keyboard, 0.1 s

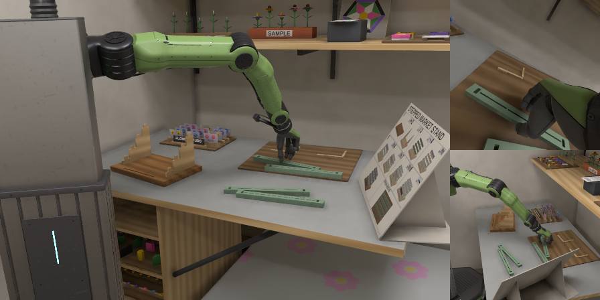R 204 516 1538, -6 100 5, 61 0 79, 31, tips 15 24 124, 23 69 125, 6 70 125, -10 40 66. Base. Camera 559, -1 30 95, 100 3 0

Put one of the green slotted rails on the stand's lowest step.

> d1 f2 w1
